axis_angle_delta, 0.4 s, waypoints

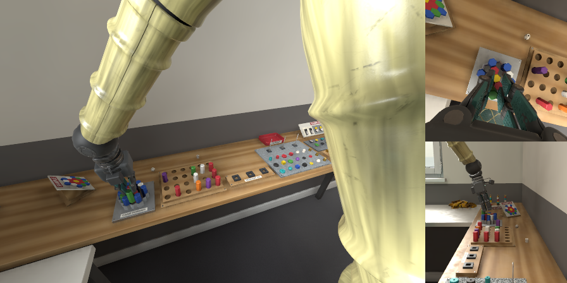R 565 191 100, 29 3 -96, 14 -99 1, 17. Camera 138 -17 511, 83 -16 -53, -19 -98 0

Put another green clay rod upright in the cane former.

position: 0.0 0.0 -1.3; rotation: 0.72 -0.69 -0.02 0.6; gripper: 3.2
